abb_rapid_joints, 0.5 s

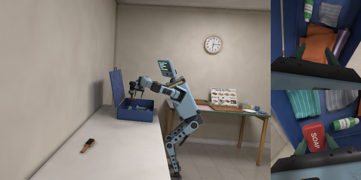R joints 122 6 -87 50 -90 94 -140, 644 -62 132, 0 0 -100, -7 100 0, 60. L joints 142 48 -95 107 101 -87 -28, 515 217 232, 17 -8 -98, -98 -6 -17, 66. Torso joints 372. Base. Camera 171 2431 662, 17 -97 -16, -98 -18 6
T_ROB_R: MoveAbsJ [121.9,5.5,-87.0,49.9,-90.4,94.2,-139.5], vmax, fine, tool0;
T_ROB_R: g_MoveTo 59.7;
T_ROB_L: MoveAbsJ [141.8,48.0,-95.4,106.8,101.4,-87.4,-28.1], vmax, fine, tool0;
T_ROB_L: g_MoveTo 65.9;
Set_torso [372.3];
Set_base [0.0,0.0,0.0];

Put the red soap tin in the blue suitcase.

T_ROB_R: MoveAbsJ [117.0,3.1,-88.9,45.4,-92.6,89.1,-141.6], vmax, fine, tool0;
T_ROB_R: g_MoveTo 55.3;
T_ROB_L: MoveAbsJ [142.9,47.0,-96.3,108.2,100.3,-90.5,-26.0], vmax, fine, tool0;
Set_base [0.0,-0.1,0.0];
